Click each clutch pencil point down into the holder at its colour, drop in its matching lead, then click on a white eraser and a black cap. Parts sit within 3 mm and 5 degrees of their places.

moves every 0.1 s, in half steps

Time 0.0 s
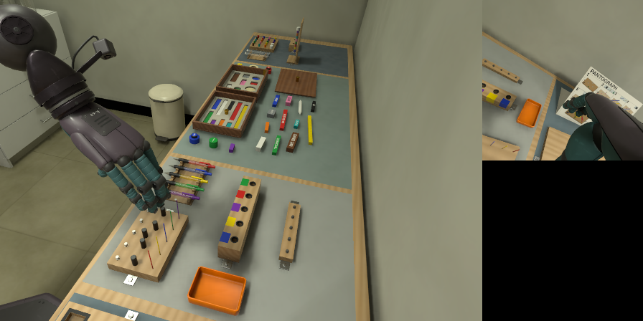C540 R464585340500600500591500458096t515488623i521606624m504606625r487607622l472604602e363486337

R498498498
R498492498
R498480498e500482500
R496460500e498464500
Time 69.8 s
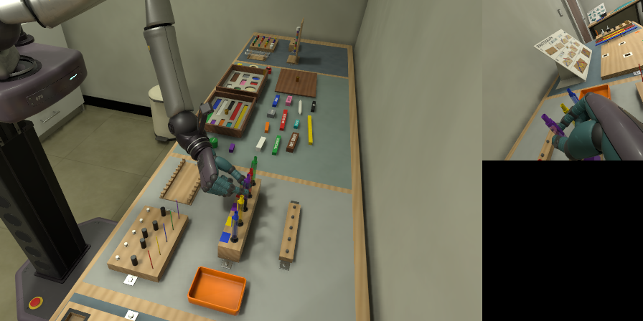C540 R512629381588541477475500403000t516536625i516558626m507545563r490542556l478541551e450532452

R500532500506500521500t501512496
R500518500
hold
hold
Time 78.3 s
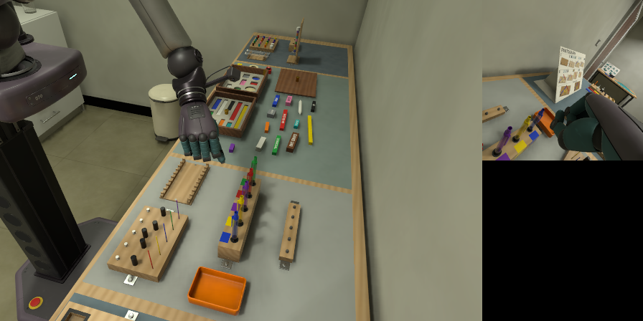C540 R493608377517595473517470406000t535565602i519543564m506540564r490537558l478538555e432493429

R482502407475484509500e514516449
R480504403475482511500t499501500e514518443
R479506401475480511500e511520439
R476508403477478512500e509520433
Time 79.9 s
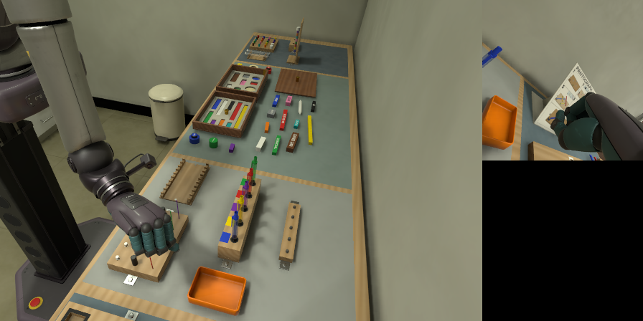C540 R472625330527583452576451457000t535565602i519543564m506540564r490537558l478538555e426508378

R458536517508466501500e457524437
R457532523508468499500e456524441
R459528530510470497500e456522447
R460526532510472497500e457520453
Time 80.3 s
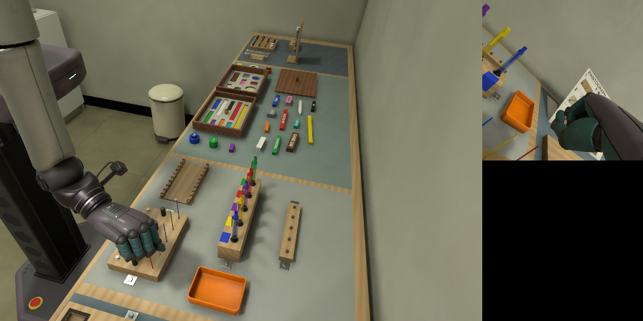C540 R465631334536585462583452471000t535565602i519543564m506540564r490537558l478538555e418512367

R464520532510476497500e460518459
R468516531510478497500e464516466
R473512529509482495500e469514470
R475510523506486497500e474512477
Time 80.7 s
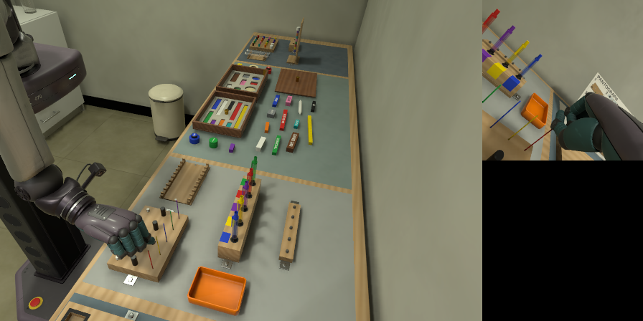C540 R460634340542587473585452480000t535565602i519543564m506540564r490537558l478538555e411515361

R482506520506488497500e480510482
R486504515e485506488
R491502509
hold
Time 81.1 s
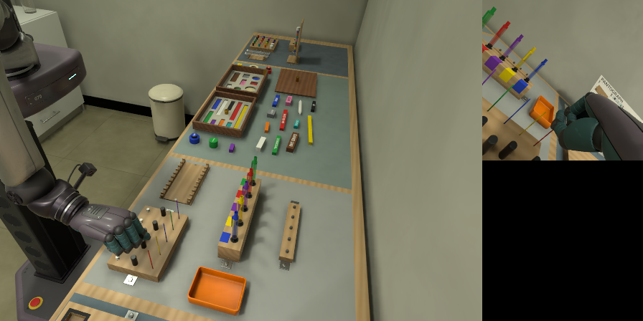C540 R458635343545587478586451483000t535565602i519543564m506540564r490537558l478538555e408516358

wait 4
R500498502
R500498504
hold
hold
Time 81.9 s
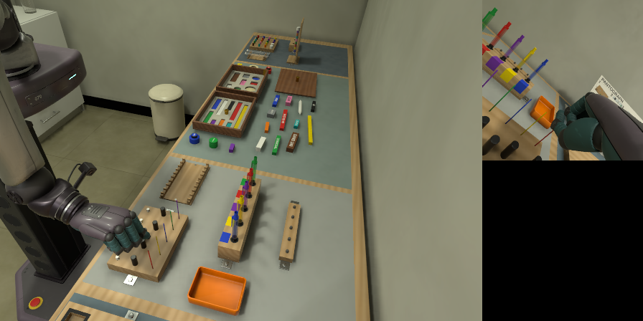C540 R458635343545587478586451483000t535565602i519543564m506540564r490537558l478538555e408516358

hold
R500518502
R504540500
R516556498
R529556495
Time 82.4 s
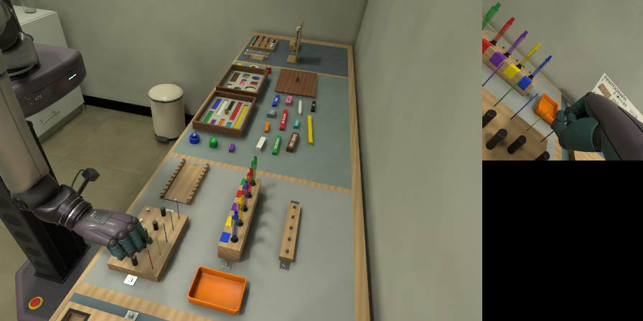C540 R459641343545587478586451483000t535565602i519543564m506540564r490537558l478538555e410522357

R539540492
R539522492
R529506495
hold
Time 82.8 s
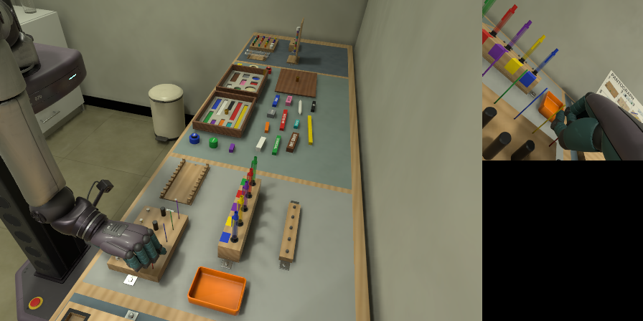C540 R465647342545587478586451483000t535565602i519543564m506540564r490537558l478538555e414528356

hold
R498498500
hold
R498496500
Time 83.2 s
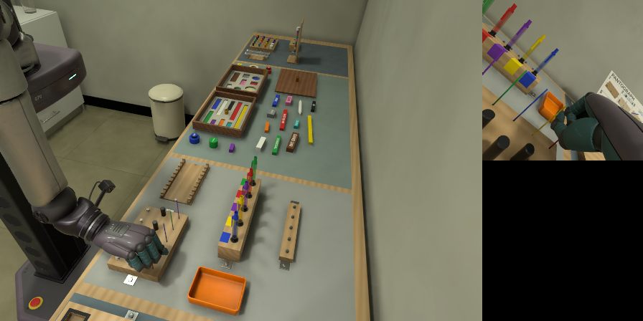C540 R466647341545587478586451483000t535565602i519543564m506540564r490537558l478538555e414528356

R498484500
R498470502
R498456502
R498446502
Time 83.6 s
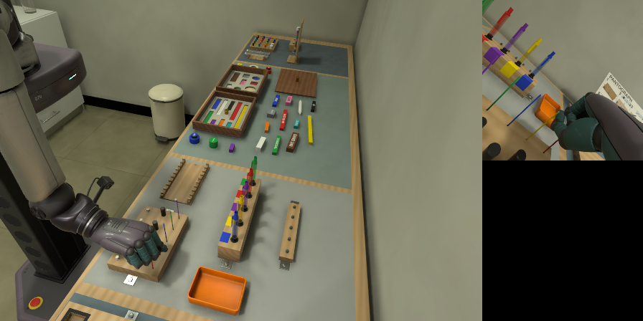C540 R466643341545587478586451483000t535565602i519543564m506540564r490537558l478538555e413524358

R500426502
R503408506
R517400526
R537408548
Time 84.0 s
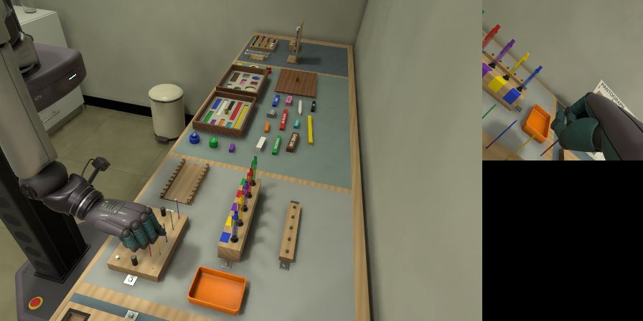C540 R467628342545587478586451483000t535565602i519543564m506540564r490537558l478538555e410510364

R556428573500498498500
R571448588
R574462597500500498500
R576466599
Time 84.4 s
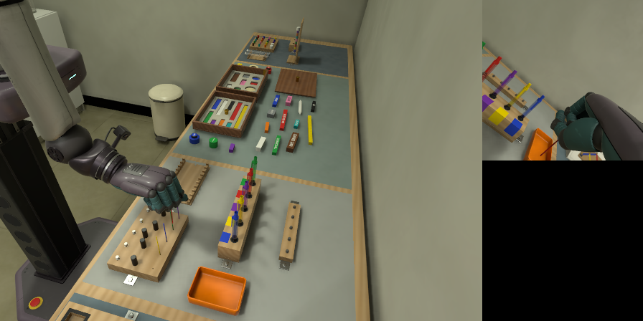C540 R476618354545586478585451483000t535565602i519543564m506540564r490537558l478538555e414500375

R576466599498500498500
R576466599
R578466599
R578466597500500498500
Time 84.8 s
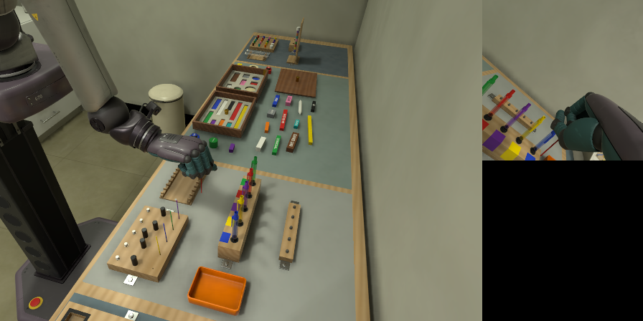C540 R492612374546586477585450483000t535565602i519543564m506540564r490537558l478538555e421496387

R578466597500500496500
R576468593
R582476575e529502547
R585484552
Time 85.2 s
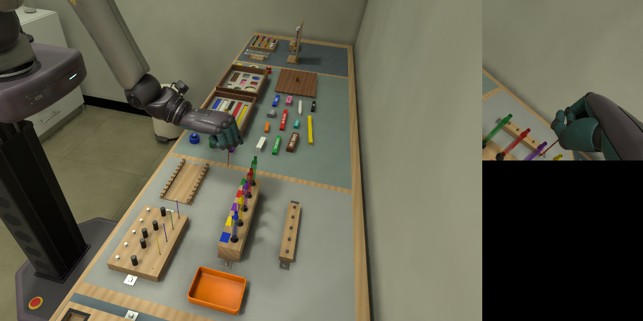C540 R506606390547585477584449483000t535565602i519543564m506540564r490537558l478538555e426494398

R576496520
R560502503
R533502494
R513500495
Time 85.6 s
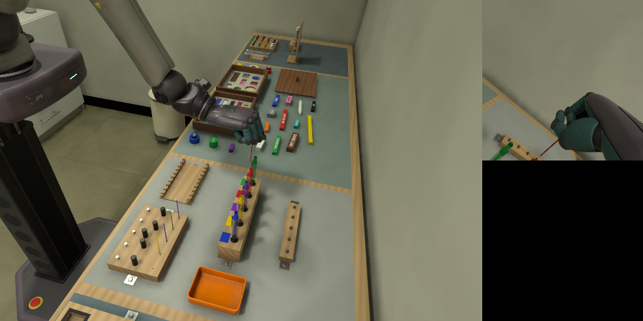C540 R518606392547585477584449483000t535565602i519543564m506540564r490537558l478538555e431497400

hold
R498498498
hold
R498502498
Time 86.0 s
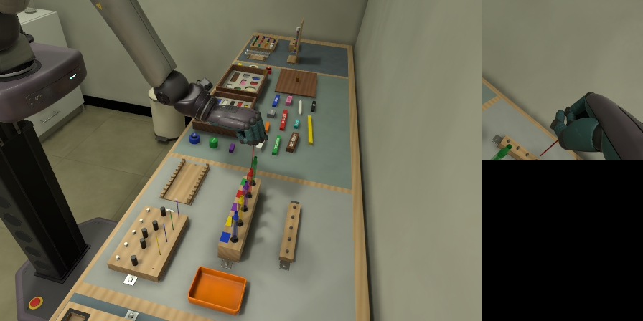C540 R519606392547585477584449483000t535565602i519543564m506540564r490537558l478538555e431498400

R498514498
R498526496
R498530496
R498530498
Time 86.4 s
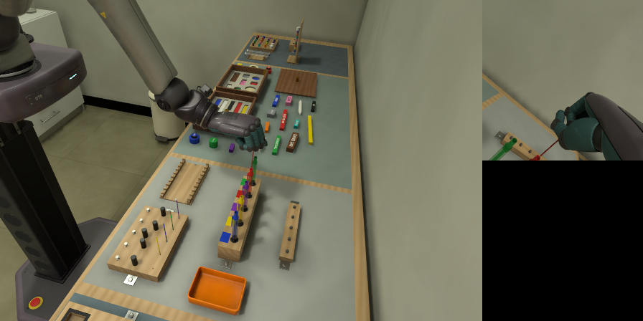C540 R519611392547585477584449483000t535565602i519543564m506540564r490537558l478538555e433501399

R498534500
R498542500
R498548500
R496546500
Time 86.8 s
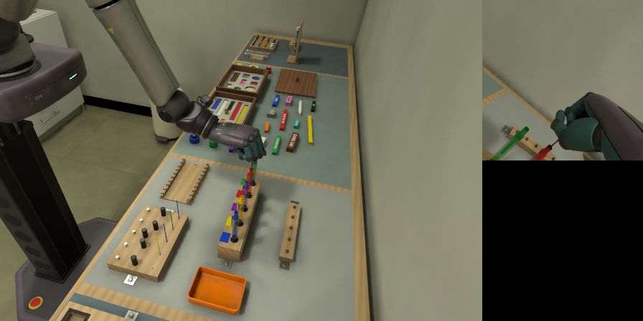C540 R519618392547585477584449483000t535565602i519543564m506540564r490537558l478538555e437506398

R496532500
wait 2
R498498500
hold
R496498502
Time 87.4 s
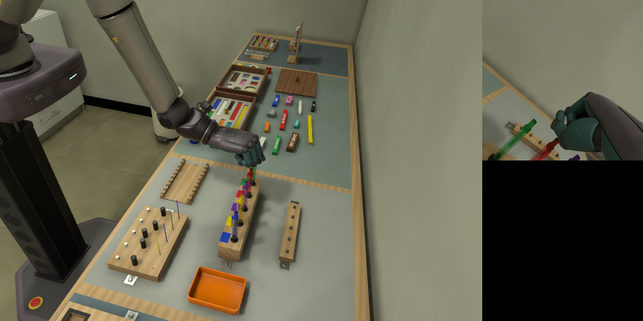C540 R519621392548585477584449483000t535565602i519543564m506540564r490537558l478538555e439510397

R479498504
R461498508
R445498506
R436502497
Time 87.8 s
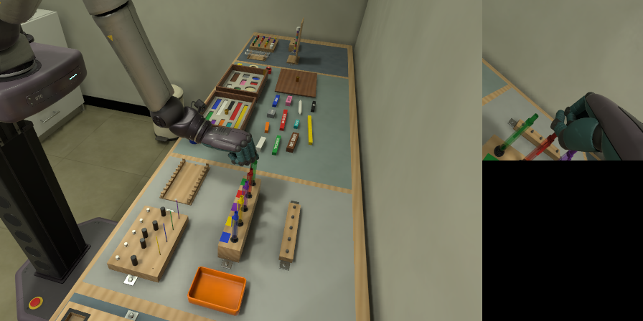C540 R514621393548585477584448483000t535565602i519543564m506540564r490537558l478538555e438508397

R427506472
R419510447
R411512428500500502500e468500442
R408514421
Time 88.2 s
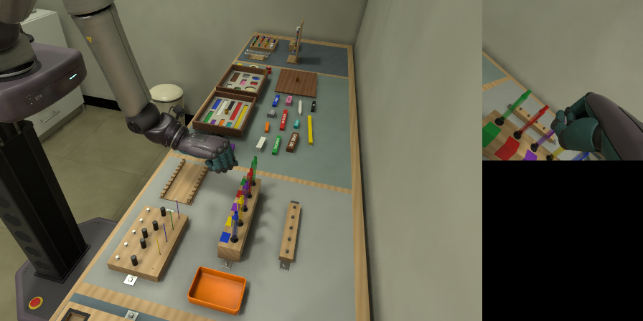C540 R500623386547585477584449483000t535565602i519543564m506540564r490537558l478538555e434507391

R404514419
R404514419502500502500
R404514419
R404514419
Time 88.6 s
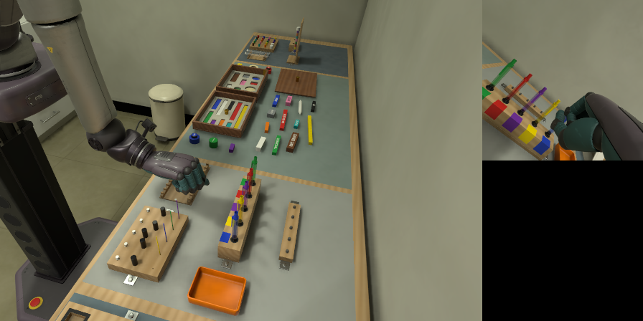C540 R484625371546586478585450483000t535565602i519543564m506540564r490537558l478538555e427508380

R404514419500500502500
R404516421500500502500
R411520428
R420528439502500502500
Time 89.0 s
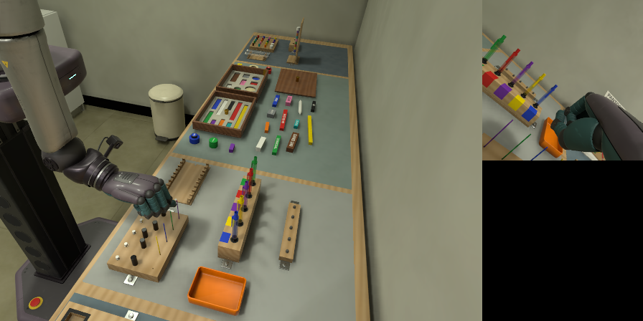C540 R469628359546586478585451483000t535565602i519543564m506540564r490537558l478538555e419510370

R446536460
R468540482
R488530497
hold
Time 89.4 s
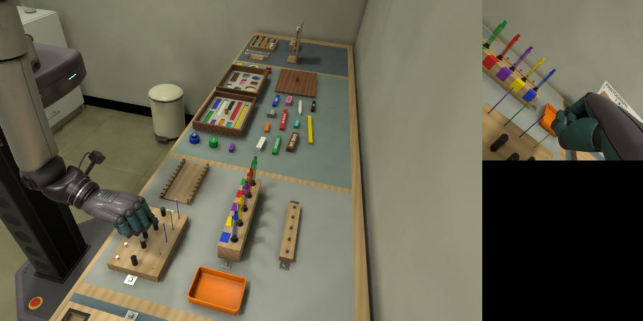C540 R460635352545587479586451483000t535565602i519543564m506540564r490537558l478538555e417516364

R498502502
hold
hold
R500518502
R504540502
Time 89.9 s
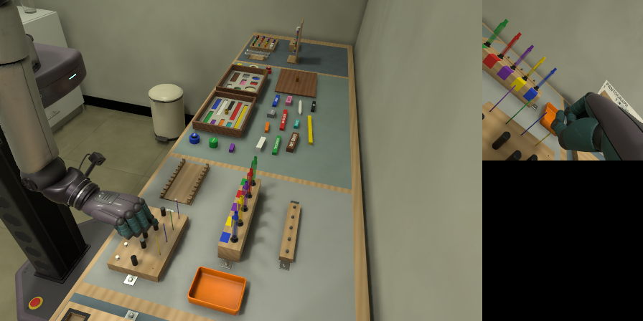C540 R460636352545587478586451483000t535565602i519543564m506540564r490537558l478538555e418517364

R516556498
R529556495
R537540492
R539522492
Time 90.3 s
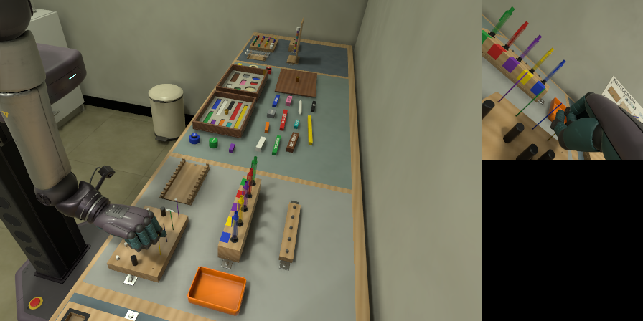C540 R464646351545587478586451483000t535565602i519543564m506540564r490537558l478538555e421527362

R527506493
hold
R502498500
hold
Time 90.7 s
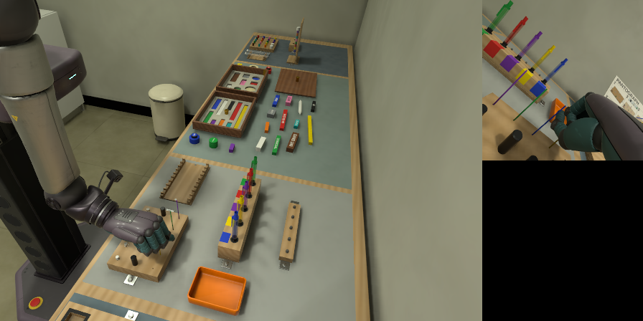C540 R468647350545587478586451483000t535565602i519543564m506540564r490537558l478538555e422527363

hold
R498484500
R498470500
R498456500
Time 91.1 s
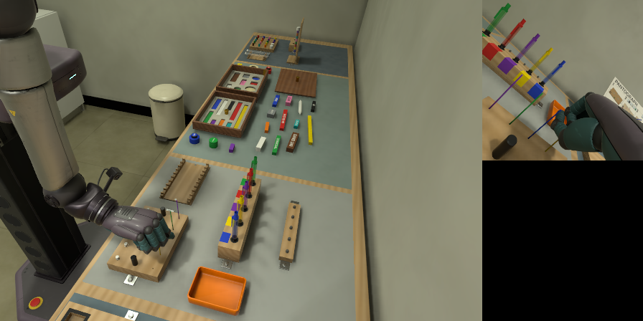C540 R468644350545587478586451483000t535565602i519543564m506540564r490537558l478538555e422525363

R498448502
R500428502
R502410504
R517400512
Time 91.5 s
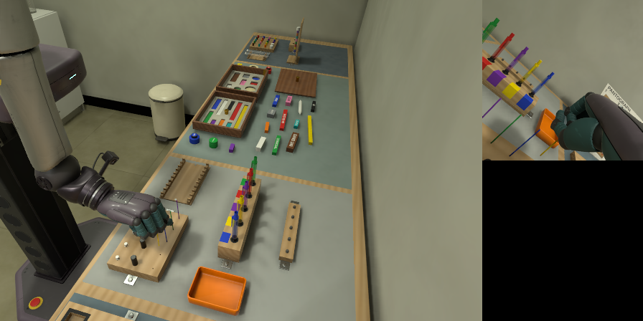C540 R468631350545587478586451483000t535565602i519543564m506540564r490537558l478538555e419514367

R537400526500500498500
R566416541
R585432554498500498500
R594444559498500498500
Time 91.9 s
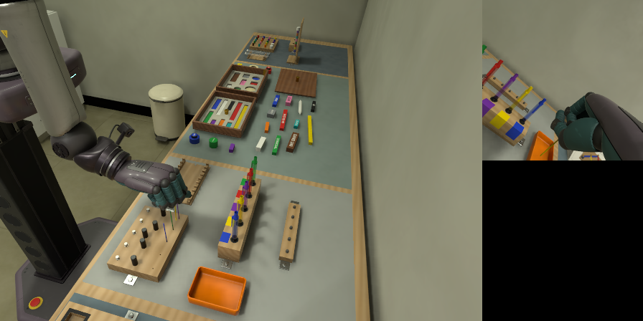C540 R480617357546586478585451483000t535565602i519543564m506540564r490537558l478538555e418500378

R596446561498500496500
R596446561
R596450559
R598462545500500498500
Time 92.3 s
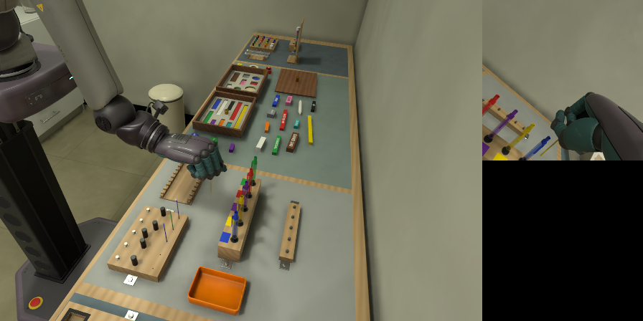C540 R498608368547585478585449483000t535565602i519543564m506540564r490537558l478538555e421495389

R596476527
R580492505500500498500
R559500494
R531504493
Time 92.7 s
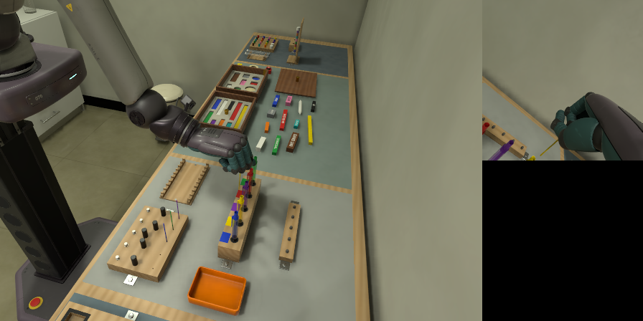C540 R512606369547585478584449483000t535565602i519543564m506540564r490537558l478538555e426496393

R513500495498500498500
hold
R498498500
R498498500
R498500500
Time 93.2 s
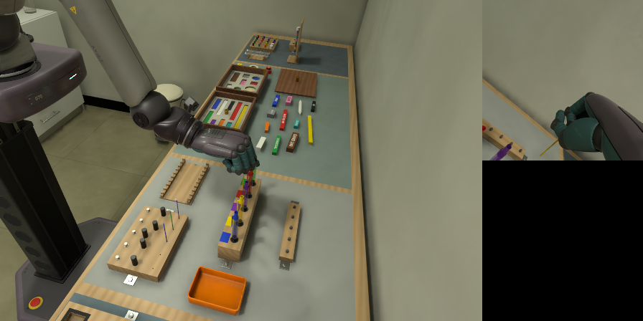C540 R513606369548585477584448483000t535565602i519543564m506540564r490537558l478538555e427497393

R498514500
R498526498e512522485
R498532500
R498528498
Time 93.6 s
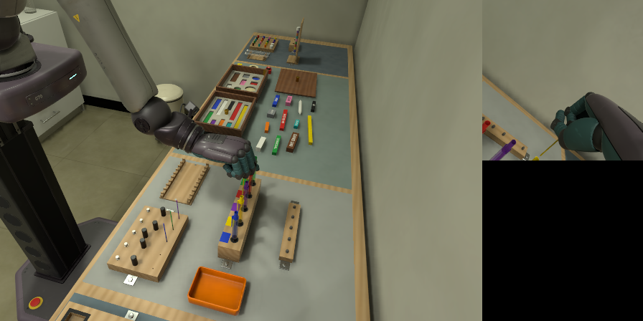C540 R513610369548585477584448483000t535565602i519543564m506540564r490537558l478538555e428500391

R496532500
R496542500
R498548500
R498548500
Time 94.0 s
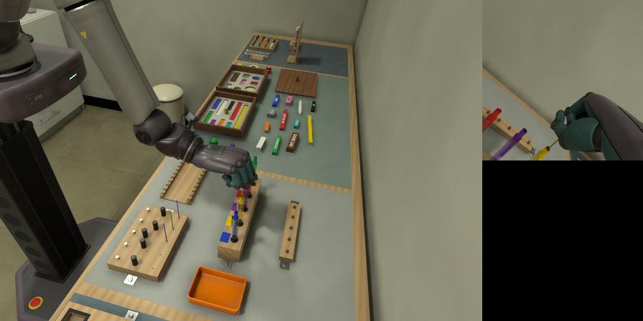C540 R513617369548585477584448483000t535565602i519543564m506540564r490537558l478538555e432506389

R498532502
hold
hold
R498498500
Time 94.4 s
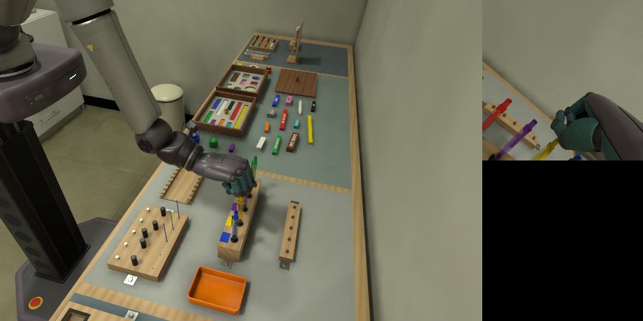C540 R513621369548585477584448483000t535565602i519543564m506540564r490537558l478538555e434509388

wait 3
R479498504
R461498510
R443500510
R433502507
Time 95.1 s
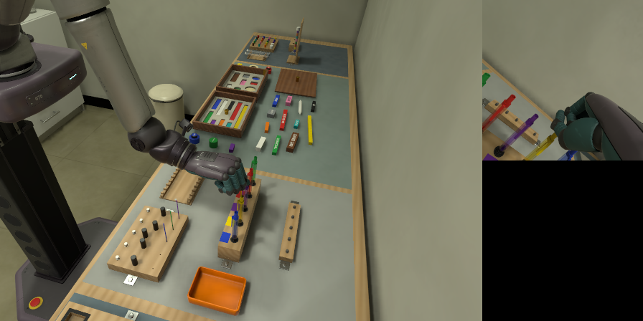C540 R507621370548585477584448483000t535565602i519543564m506540564r490537558l478538555e433508388

R418508495500500502500
R403514483502500502500
R390520474502500502500
R383522469502500502500
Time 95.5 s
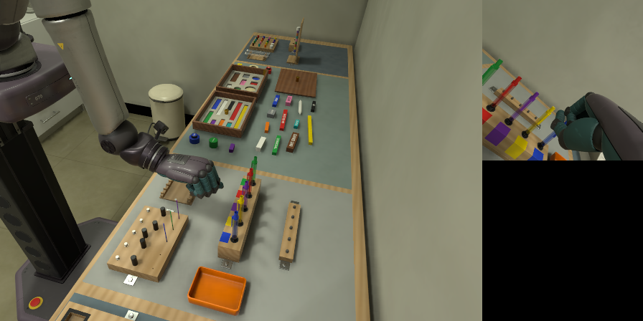C540 R492624368547585477584449483000t535565602i519543564m506540564r490537558l478538555e429507384

R381522469502500504500
R380524471
R390528474
R404534479500500502500
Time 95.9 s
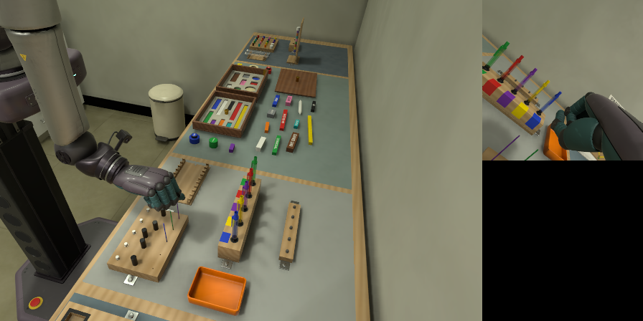C540 R471628363546586478585451483000t535565602i519543564m506540564r490537558l478538555e424509375

R435540487
R462542496
R486532500
hold
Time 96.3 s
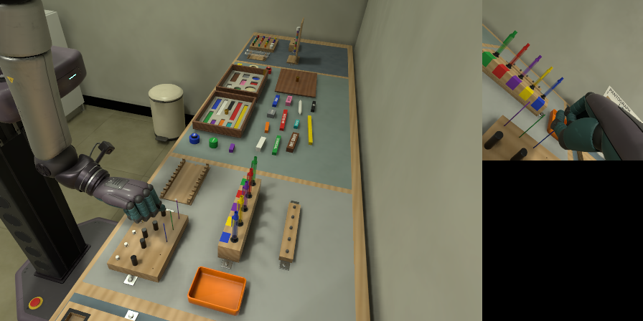C540 R462635361545586478586451483000t535565602i519543564m506540564r490537558l478538555e424517370

hold
hold
R500518500
R502540500
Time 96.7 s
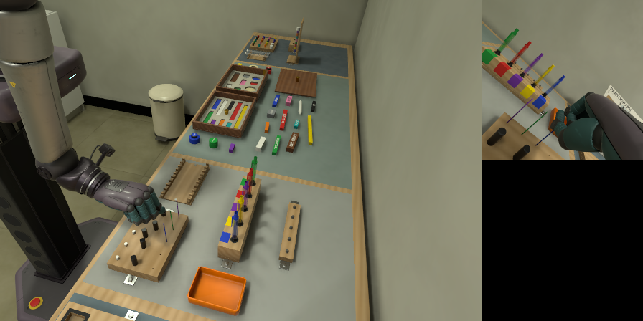C540 R462636361545586478586451483000t535565602i519543564m506540564r490537558l478538555e424518369

R514556498
R529556493
R539538490
R541520490
